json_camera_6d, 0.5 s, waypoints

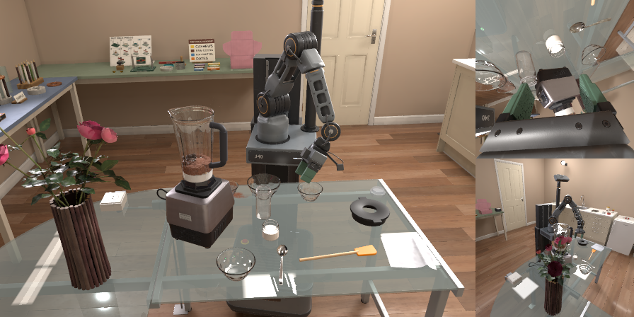R 245 62 1396, -50 85 17, 5 23 -97, 78. Base. Camera 927, -3 -89 -45
{"arm": {"position": [0.245, 0.062, 1.396], "rotation": [0.867, 0.473, 0.156, 0.051, 0.228, -0.972], "gripper": 0.078}, "base": [0.000, 0.000, 0.000]}

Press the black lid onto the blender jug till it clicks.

{"arm": {"position": [0.404, 0.127, 1.440], "rotation": [0.878, 0.345, -0.331, -0.436, 0.294, -0.851], "gripper": 0.078}, "base": [0.000, 0.000, 0.000]}
